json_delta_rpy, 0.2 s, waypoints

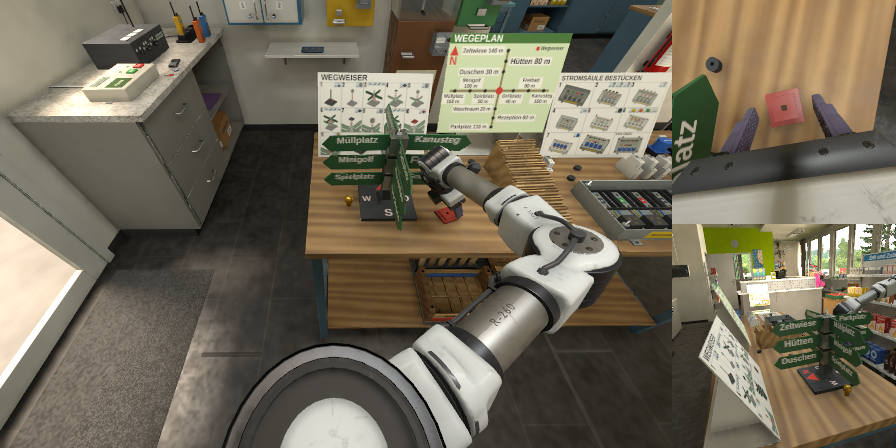R 816 -364 877, 18 -49 -85, -94 -34 0, 72. Base. Camera 247 -1 1463, 65 -1 -76, -2 -100 0

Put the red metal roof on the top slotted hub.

{"arm": {"position": {"x": 1.5, "y": 2.5, "z": -7.5}}, "base": {"forward": 0.1, "left": -0.2, "turn_left": 0.0}}
